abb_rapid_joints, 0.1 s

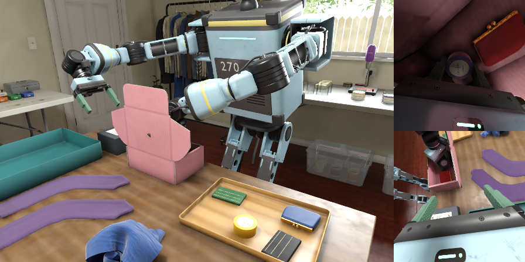R joints 92 40 -73 55 122 -85 -85, 591 -255 1015, -7 71 -70, 99 11 1, 110. L joints 96 8 -110 75 85 -66 28, 482 11 820, 0 -1 -100, -68 -74 1, 56. Torso joints 481. Base. Camera 1064 647 1277, -69 -64 -35, -68 74 -1
T_ROB_R: MoveAbsJ [92.4,40.2,-73.4,55.0,122.5,-84.9,-85.5], vmax, fine, tool0;
T_ROB_R: g_MoveTo 110.0;
T_ROB_L: MoveAbsJ [95.8,7.7,-110.2,75.5,85.1,-65.9,28.0], vmax, fine, tool0;
T_ROB_L: g_MoveTo 56.2;
Set_torso [480.8];
Set_base [0.0,0.0,0.0];

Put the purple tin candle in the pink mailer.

T_ROB_L: MoveAbsJ [95.8,7.7,-110.2,75.6,85.1,-66.0,28.0], vmax, fine, tool0;
T_ROB_L: g_MoveTo 68.2;
Set_base [0.1,-0.1,0.0];
